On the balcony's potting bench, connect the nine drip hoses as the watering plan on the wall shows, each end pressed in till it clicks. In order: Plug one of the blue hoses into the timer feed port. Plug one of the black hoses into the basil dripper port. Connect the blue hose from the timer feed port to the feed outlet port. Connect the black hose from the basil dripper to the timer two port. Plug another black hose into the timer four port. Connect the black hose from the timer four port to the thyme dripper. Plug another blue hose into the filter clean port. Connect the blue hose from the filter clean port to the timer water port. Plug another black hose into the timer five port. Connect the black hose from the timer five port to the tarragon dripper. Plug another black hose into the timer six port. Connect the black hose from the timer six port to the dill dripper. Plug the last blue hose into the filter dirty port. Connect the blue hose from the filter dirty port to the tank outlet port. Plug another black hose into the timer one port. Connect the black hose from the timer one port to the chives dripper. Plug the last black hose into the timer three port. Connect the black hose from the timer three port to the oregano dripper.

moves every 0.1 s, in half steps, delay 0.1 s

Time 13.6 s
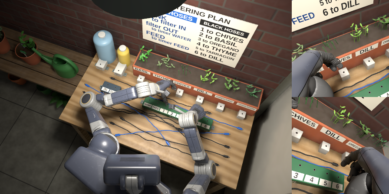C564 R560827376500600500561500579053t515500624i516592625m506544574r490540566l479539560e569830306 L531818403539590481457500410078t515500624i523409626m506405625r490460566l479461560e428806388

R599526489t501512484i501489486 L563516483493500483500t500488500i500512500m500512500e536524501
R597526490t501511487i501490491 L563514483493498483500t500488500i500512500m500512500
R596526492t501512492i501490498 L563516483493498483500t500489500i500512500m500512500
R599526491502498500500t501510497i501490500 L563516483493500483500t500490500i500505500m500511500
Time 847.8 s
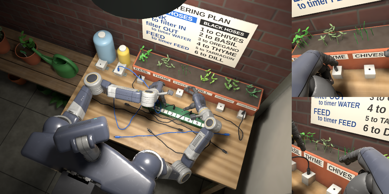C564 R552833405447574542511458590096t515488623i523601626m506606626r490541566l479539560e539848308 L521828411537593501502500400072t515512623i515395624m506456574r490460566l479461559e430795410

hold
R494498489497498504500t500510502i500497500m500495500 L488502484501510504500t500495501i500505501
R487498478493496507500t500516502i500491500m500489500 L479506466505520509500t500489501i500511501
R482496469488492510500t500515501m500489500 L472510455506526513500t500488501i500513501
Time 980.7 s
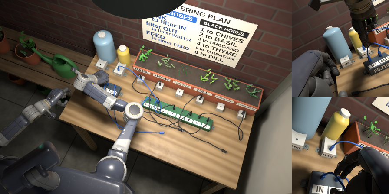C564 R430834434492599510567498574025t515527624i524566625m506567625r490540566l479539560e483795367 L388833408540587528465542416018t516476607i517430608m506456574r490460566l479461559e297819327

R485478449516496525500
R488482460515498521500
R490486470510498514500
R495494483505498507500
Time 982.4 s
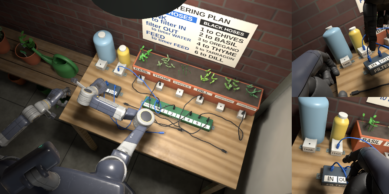C564 R426828422471593524565500576071t515488623i515605624m506542577r490540566l479539560e494801362 L388833408540587528465542416018t516476607i517430608m506456574r490460566l479461559e297820327

Lt501502503i499496505m500500504
Lt501509513i500485515m499496521
Lt500523517i502472516m498475542
Lt498530513i505471509m500452544
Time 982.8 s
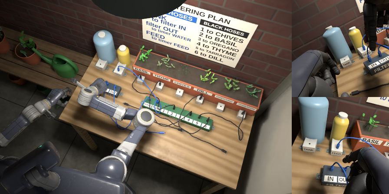C564 R426828422471593524565500576072t515488623i515605624m506544574r490540566l479539560e494801362 L388833408540587528465542416030t518482616i516419620m506456588r490460566l479461559e297820327

Lt499524504i506482501m501444527
Lt499513499i505494499
Lt499506499i503499500
Lm500493500
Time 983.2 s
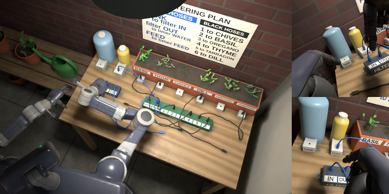C564 R426828422471593524565500576072t515488623i515605624m506544574r490540566l479539560e494801362 L388833408540587528465542416096t516510624i523398625m506398625r490460566l479461559e297820327

hold
hold
Lt500501500 B500500495
B501501486
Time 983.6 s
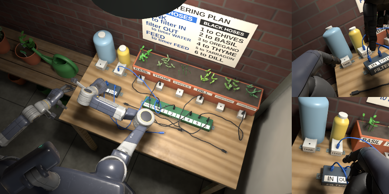C564 R426828422471593524565500576072t515488623i515605624m506544574r490540566l479539560e494801362 L388833408540587528465542416096t515512623i524395625m506394626r490460566l479461559e297820327

B502502475
B504502465
B504502456
B505502448
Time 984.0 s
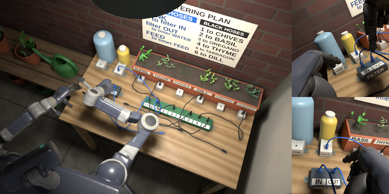C564 R440828421474593527572500569072t515488623i515605624m506544574r490540566l479539560e502801354 L401833411542587523457542421096t515513623i524395625m506394626r490460566l479461559e302820340

B505503441
B506503435
B506504430
B507504426
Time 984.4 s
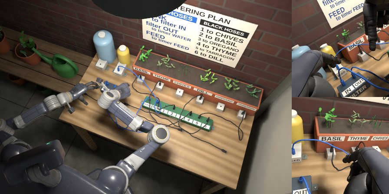C564 R463828415479593531583500556072t515488623i515605624m506544574r490540566l479539560e511801341 L423833412546587516444542429096t515513623i524395625m506394626r490460566l479461559e311820356

B507504423
B507503422
B507503423
B507504424
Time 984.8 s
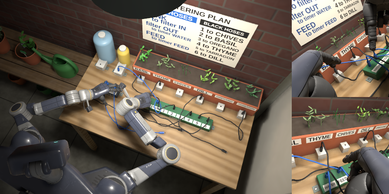C564 R493828402487593535594500534072t515488623i515605624m506544574r490540566l479539560e522801319 L454833408548587505428542445096t515513623i524395625m506394626r490460566l479461559e332819380

B507504427
B507503431
B506503437
B505503444
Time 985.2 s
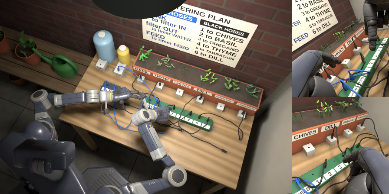C564 R518828383495593537599500513072t515488623i515605624m506544574r490540566l479539560e528801295 L481833398548587494418542462096t515513623i524395625m506394626r490460566l479461559e356819398

B504503451
B503502460
B503501469
B502501479
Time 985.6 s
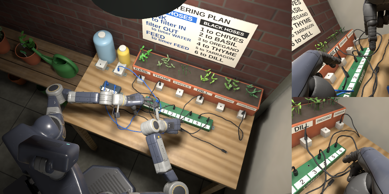C564 R531828368500593538600500499072t515488623i515605624m506544574r490540566l479539560e528801279 L496833389547588487413542474096t515513623i524395625m506394626r490460566l479461559e374819407

B501501489
hold
hold
hold
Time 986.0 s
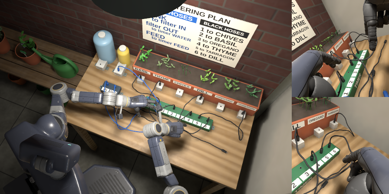C564 R533828365502593538600500496072t515488623i515605624m506544574r490540566l479539560e528801274 L499833387546588486413542476096t515513623i524395625m506394626r490460566l479461559e379820409

hold
hold
hold
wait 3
R496504499498488498500t500512502i500488502 L494498497496498499500t500487502i500508501m500508500
